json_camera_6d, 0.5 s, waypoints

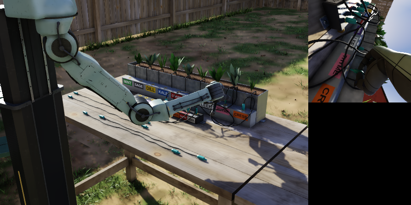R 364 -28 1724, 76 19 62, -54 -34 77, 1, tips 22 41 128, 25 66 131, 8 55 75, -14 52 66. Base. Camera 760, -3 -92 -38
{"arm": {"position": [0.364, -0.028, 1.724], "rotation": [-0.355, 0.921, 0.160, -0.538, -0.341, 0.771], "gripper": 0.001, "thumb": [0.022, 0.041, 0.128], "index": [0.025, 0.066, 0.131], "middle": [0.008, 0.055, 0.075], "ring": [-0.014, 0.052, 0.066]}, "base": [0.000, 0.000, 0.000]}

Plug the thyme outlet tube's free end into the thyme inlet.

{"arm": {"position": [0.365, -0.018, 1.729], "rotation": [-0.358, 0.914, 0.192, -0.539, -0.370, 0.757], "gripper": 0.000, "thumb": [0.023, 0.051, 0.124], "index": [0.026, 0.056, 0.125], "middle": [0.008, 0.054, 0.074], "ring": [-0.014, 0.052, 0.066]}, "base": [0.000, 0.000, 0.000]}
